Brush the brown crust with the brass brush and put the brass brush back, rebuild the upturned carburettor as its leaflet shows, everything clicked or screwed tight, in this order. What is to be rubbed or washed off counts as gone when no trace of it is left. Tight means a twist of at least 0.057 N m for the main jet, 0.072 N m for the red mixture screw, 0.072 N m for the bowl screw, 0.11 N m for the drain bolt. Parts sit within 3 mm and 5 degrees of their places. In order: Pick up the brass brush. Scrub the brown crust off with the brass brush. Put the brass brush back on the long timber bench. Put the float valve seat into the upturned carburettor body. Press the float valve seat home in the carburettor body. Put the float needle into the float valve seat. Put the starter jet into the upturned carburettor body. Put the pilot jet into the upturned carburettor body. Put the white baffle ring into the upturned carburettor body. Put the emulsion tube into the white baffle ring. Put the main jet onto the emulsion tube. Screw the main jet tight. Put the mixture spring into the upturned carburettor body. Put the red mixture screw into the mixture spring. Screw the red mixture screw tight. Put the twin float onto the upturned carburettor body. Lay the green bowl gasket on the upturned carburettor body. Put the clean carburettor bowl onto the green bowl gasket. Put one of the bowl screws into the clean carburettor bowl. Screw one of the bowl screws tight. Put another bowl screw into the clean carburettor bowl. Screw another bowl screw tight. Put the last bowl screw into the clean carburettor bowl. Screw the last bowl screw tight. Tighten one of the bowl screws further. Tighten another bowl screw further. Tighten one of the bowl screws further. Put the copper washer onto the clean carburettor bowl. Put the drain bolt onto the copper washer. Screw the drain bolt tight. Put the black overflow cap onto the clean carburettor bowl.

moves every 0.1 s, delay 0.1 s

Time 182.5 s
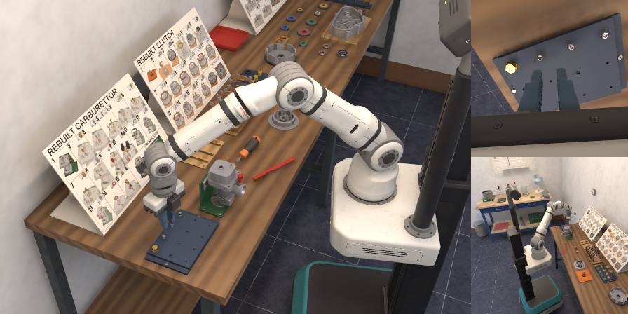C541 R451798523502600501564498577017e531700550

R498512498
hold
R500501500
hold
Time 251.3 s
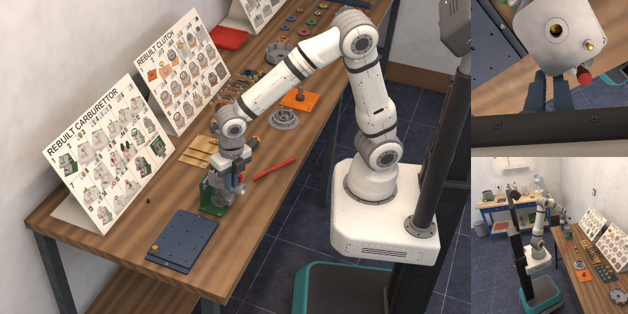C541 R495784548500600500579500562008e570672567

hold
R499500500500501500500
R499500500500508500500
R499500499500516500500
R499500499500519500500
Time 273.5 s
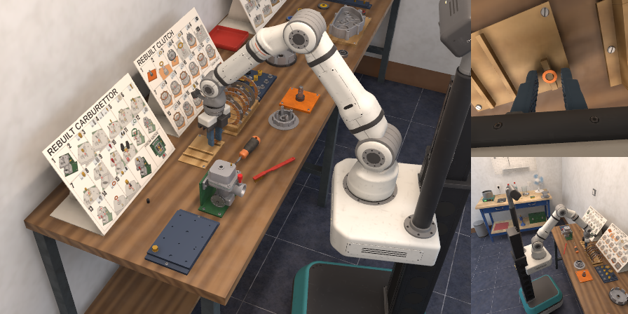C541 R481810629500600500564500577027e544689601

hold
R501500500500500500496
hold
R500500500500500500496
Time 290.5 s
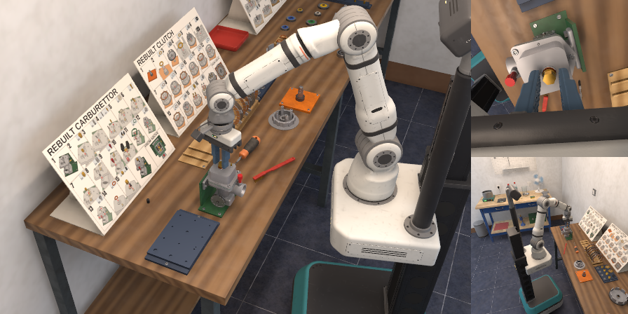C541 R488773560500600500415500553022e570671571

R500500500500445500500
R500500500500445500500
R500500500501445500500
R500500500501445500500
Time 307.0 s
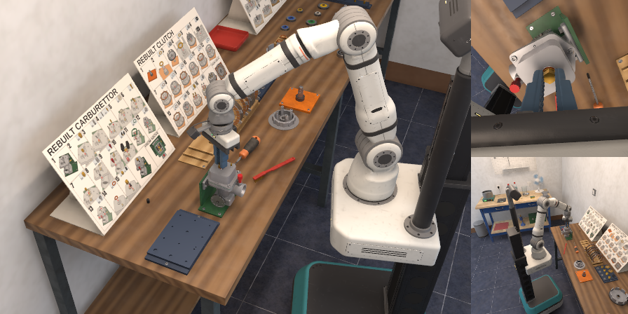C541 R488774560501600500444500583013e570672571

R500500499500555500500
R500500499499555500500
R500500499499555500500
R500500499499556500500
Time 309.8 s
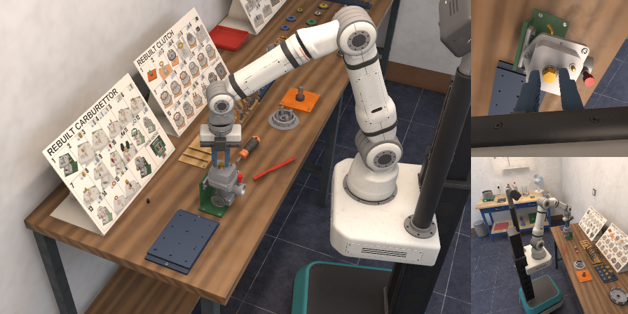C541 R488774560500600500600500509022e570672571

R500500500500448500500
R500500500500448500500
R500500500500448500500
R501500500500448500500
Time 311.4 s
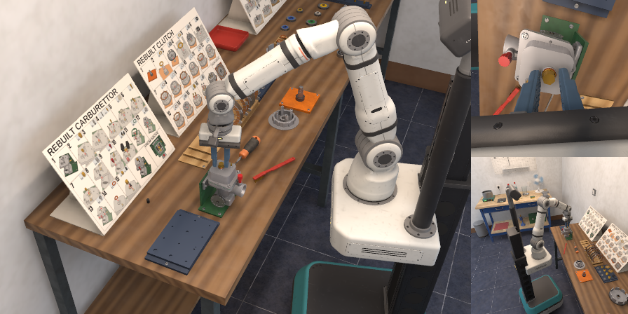C541 R488774560500600500400500505022e570672571

hold
R500500500500500500478
hold
hold
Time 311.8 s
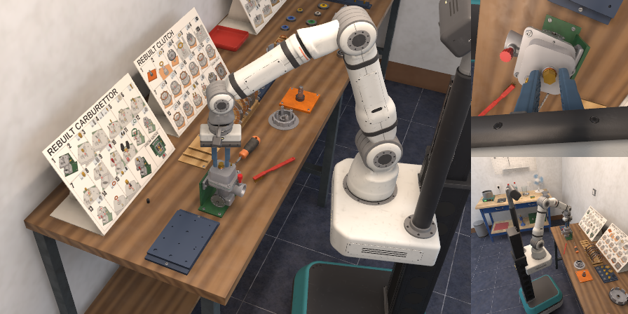C541 R488774560501600500400501500017e570672571

hold
hold
hold
R500500500500521500500
R500500500500542500500
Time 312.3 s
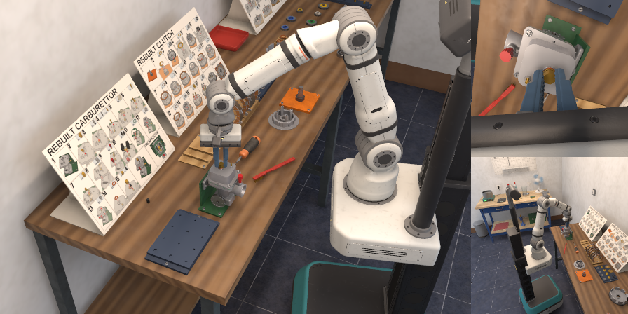C541 R488774560501600500400501503013e570672571

R500500500500551500500
R500500500500552500500
R500500500500552500500
R500500500500551500500
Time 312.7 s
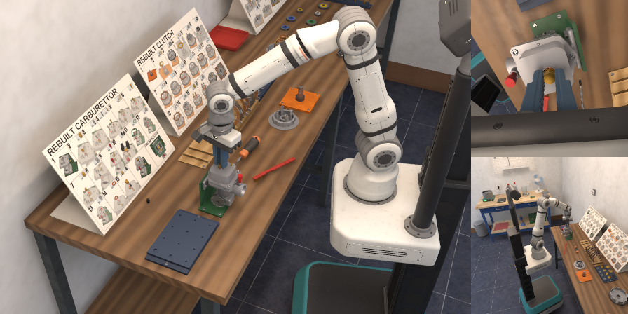C541 R488774560501600500428500570013e570672571

R500500500500551500500
R500500500500552500500
R500500500500552500500
R500500500500552501500
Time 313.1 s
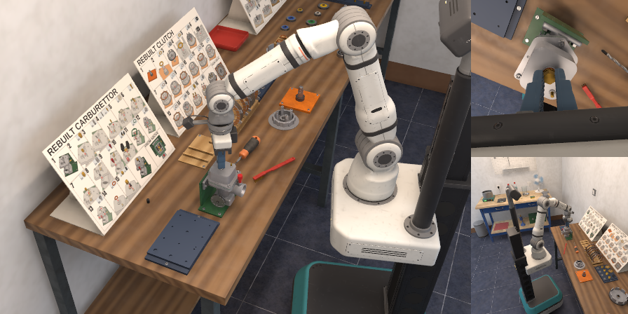C541 R488774560501600500495500600013e570672571

R500500499500552501500
R500500499499551500500
R500500499499551500500
R500500499499552500500
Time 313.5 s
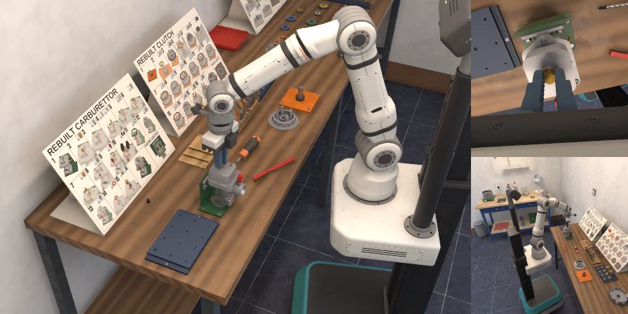C541 R488774561500600500564500577013e570672571

R500500499499552500500
R500500499500550501500
R500500499500544501500
R500500499499536500500
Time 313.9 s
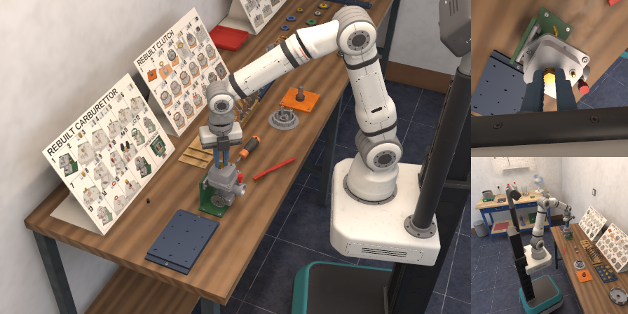C541 R488774561500600501599500514013e570672571

R500500499499532500500
R500500499499530500500
R500500499500519501500
hold
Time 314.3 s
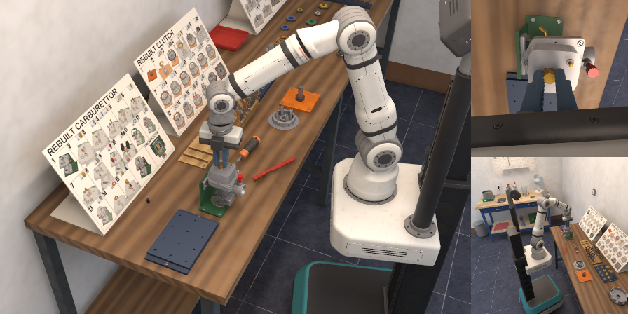C541 R488774561501600500595499470013e570672571

R500500499500502500500
hold
hold
R500500499499500500510
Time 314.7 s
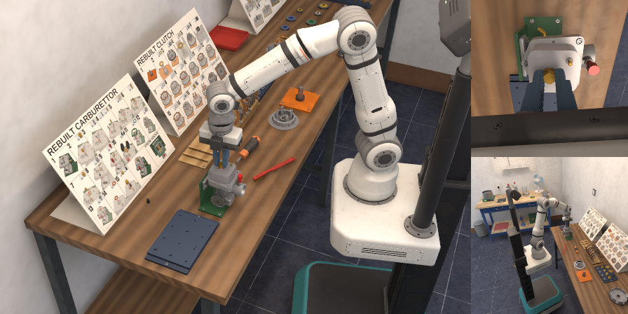C541 R488774561500600500594500467013e570672571

R500500499499500500509
hold
hold
hold
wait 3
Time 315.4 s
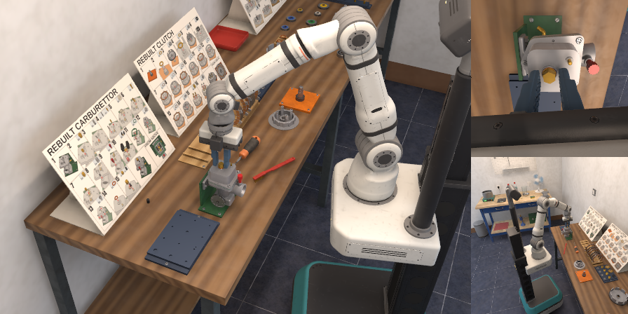C541 R488774560500600500594500467022e570672571

R500493500
R498488500500499500500
R491488500501496500500
R481493501501493500500
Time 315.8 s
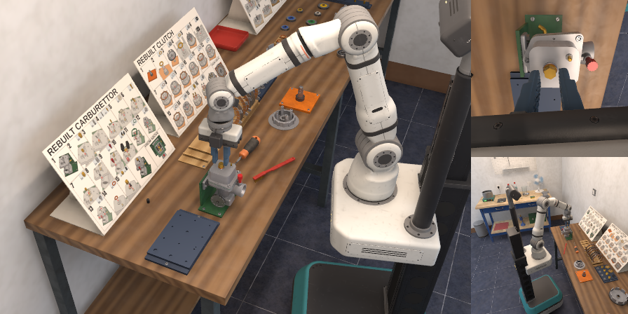C541 R488771560500600500595500468022e571671571

R468504501500492500500
R458514502500492500500
R453521501500493500500
R452523501500493500500
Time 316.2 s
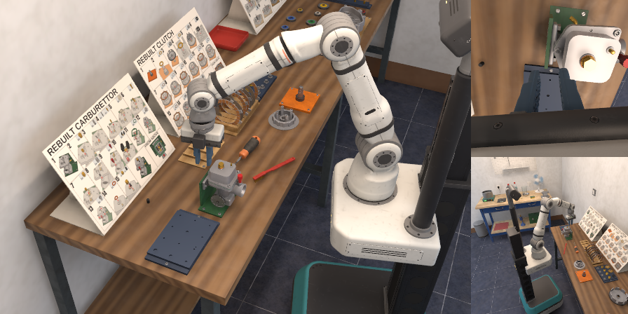C541 R473773561501600500598500479022e560675570

R454525501500494501500
R455527501500494501500
R456529501500494501500
R456531502500494501500
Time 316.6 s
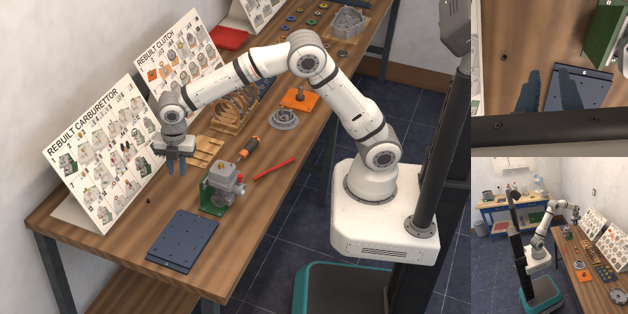C541 R454784561501600500599499488022e541687569

R458533502500494501500
R462534501500494501500
R470532500500494501500
R478529500500494501500
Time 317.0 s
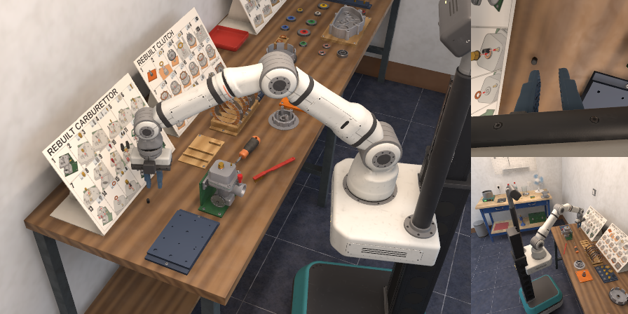C541 R437798561500600500600500497022e525702568

R487521500500495501500
R494514500500497500500
R499506500
hold
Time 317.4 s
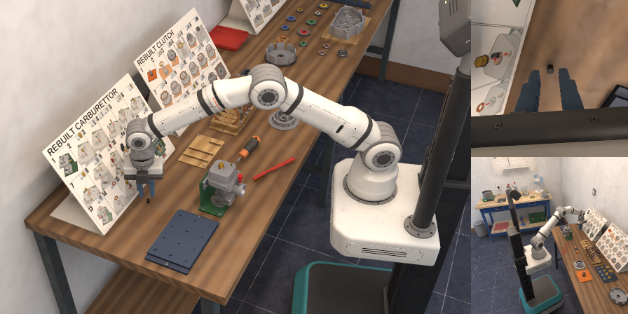C541 R432806562501600500600499503022e518711568

hold
hold
R500500500
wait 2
R500504499
R501509499
R501513499
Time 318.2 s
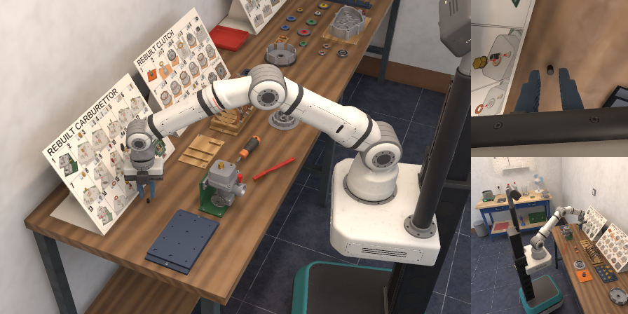C541 R432807561500600500600500503022e518712568

R500512500
R500507500
hold
R500500500
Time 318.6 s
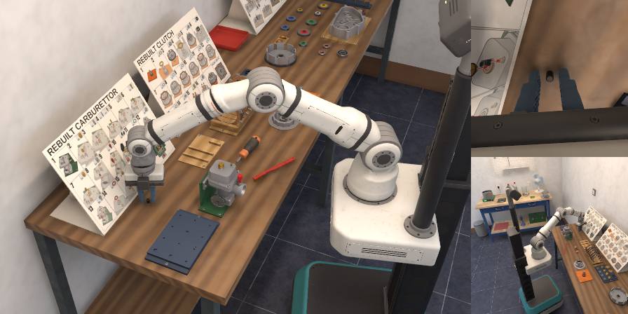C541 R432812561500600500600500503022e516714568

R500500500500500501478
hold
hold
hold
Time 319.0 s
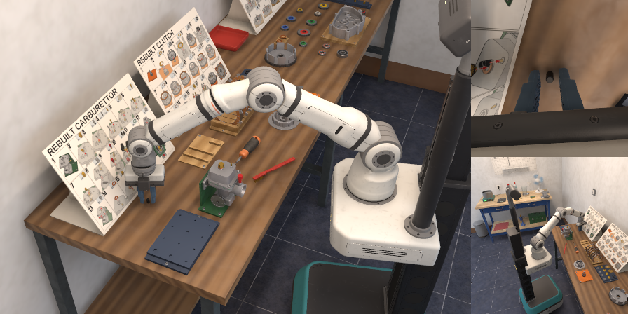C541 R433812561500600500600500503018e517713568

hold
hold
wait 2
R500496500
R501491500500499500500
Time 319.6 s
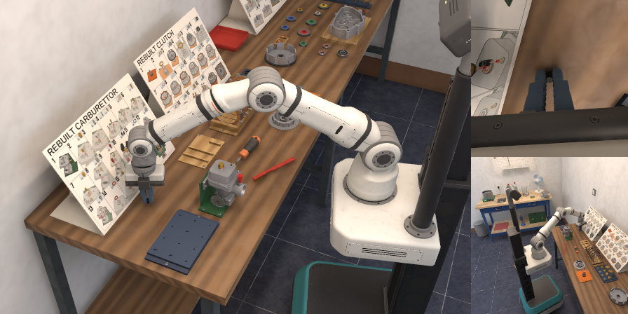C541 R433812561499600500600500503008e517713568

R503482500500494500500
R507475500500489500500
R516467500500485499500
R526462500500482499500
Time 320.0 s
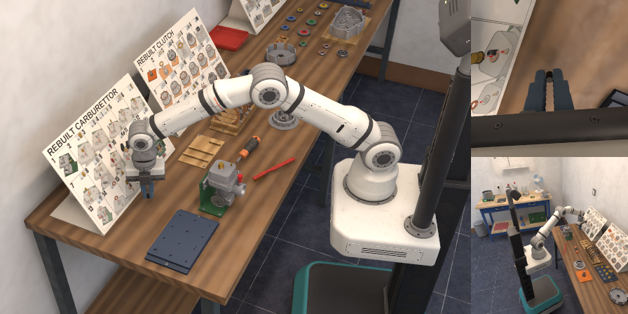C541 R434805561499600500599501511008e519709568

R535460500500481500500
R540461500500482500500
R543464500500483499500
R545467500500483499500
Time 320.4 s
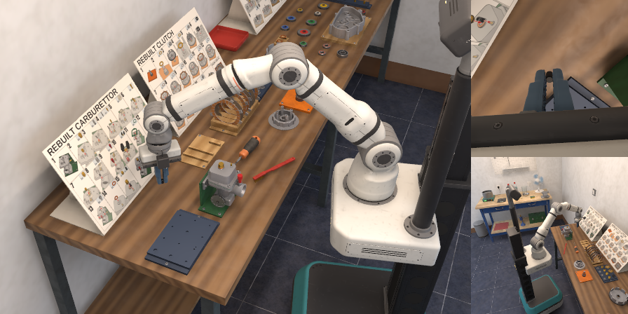C541 R447789561499600500593501536008e533694569

R547469500500484499500
R549470500500484500500
R550473500501483500500
R550476500501482499500
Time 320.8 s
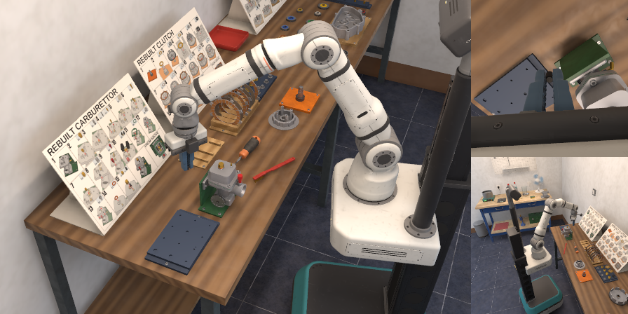C541 R466776561499600499582501558008e552680570

R548481500500482499500
R544487501500481499500
R538494500500481499500
R529500500500481499500
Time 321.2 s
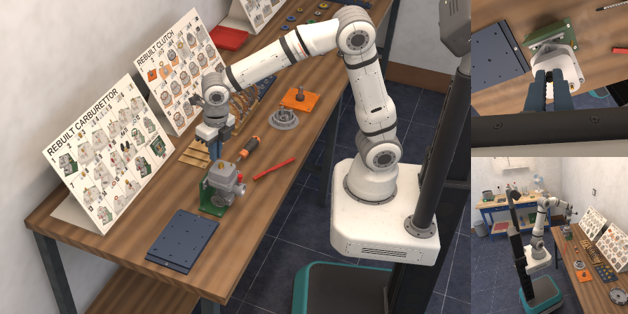C541 R486768562499600500564501577008e571671571

R518506500500484499500
R509509500500488500500
R503507500500493500500
hold
